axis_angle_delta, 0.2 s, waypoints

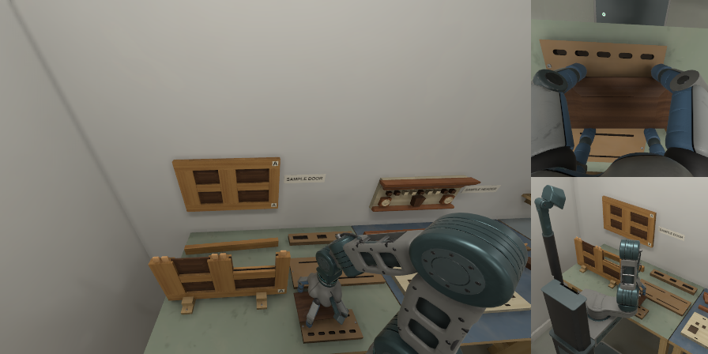R 329 -50 67, 0 -1 -100, 67 74 -1, 130, tips 0 -75 159, 74 0 159, 0 74 159, -72 0 160. Base. Camera 30 158 781, 85 -5 -52, -5 -100 0

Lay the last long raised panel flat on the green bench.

position: -2.4 3.8 -0.2; rotation: 0.01 0.24 -0.97 2.1; gripper: 11.5; thumb: 0.0 1.0 0.1; index: -1.4 -0.2 0.1; middle: -0.2 -1.5 0.1; ring: 1.5 -0.3 0.1
base: 0.0 0.0 0.0
